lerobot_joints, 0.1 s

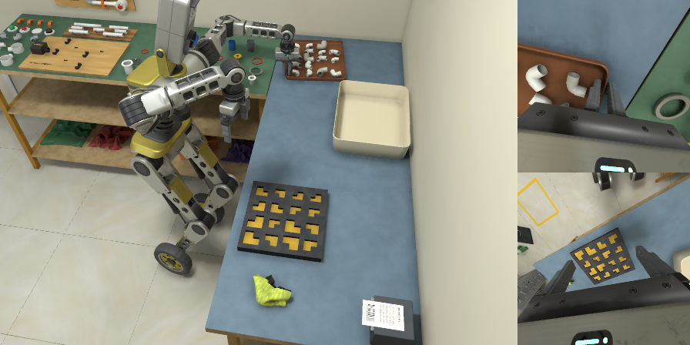R joints 147 37 -119 93 -46 98 -132, 392 -186 341, 0 0 -100, 0 100 0, 110. L joints 118 109 -119 94 -99 88 -82, 258 592 22, 0 0 -100, -94 -35 0, 13. Torso joints 356. Base. Camera 924 -1141 1292, -29 62 -73, 91 41 -2
{"right_j1.pos": 147.4, "right_j2.pos": 36.8, "right_j3.pos": -118.8, "right_j4.pos": 93.3, "right_j5.pos": -46.3, "right_j6.pos": 98.3, "right_j7.pos": -132.1, "right_grip.pos": 100, "left_j1.pos": 118.1, "left_j2.pos": 109.5, "left_j3.pos": -119.0, "left_j4.pos": 94.2, "left_j5.pos": -99.1, "left_j6.pos": 88.4, "left_j7.pos": -82.4, "left_grip.pos": 12, "t1.pos": 355.7, "forward.pos": 0.0, "left.pos": 0.0, "turn_left.pos": 0.0}

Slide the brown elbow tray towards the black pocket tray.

{"right_j1.pos": 147.4, "right_j2.pos": 36.9, "right_j3.pos": -118.8, "right_j4.pos": 93.5, "right_j5.pos": -46.3, "right_j6.pos": 98.2, "right_j7.pos": -132.1, "right_grip.pos": 100, "left_j1.pos": 119.6, "left_j2.pos": 109.9, "left_j3.pos": -120.5, "left_j4.pos": 94.2, "left_j5.pos": -99.8, "left_j6.pos": 88.3, "left_j7.pos": -82.6, "left_grip.pos": 12, "t1.pos": 357.2, "forward.pos": 0.2, "left.pos": 0.1, "turn_left.pos": 0.0}
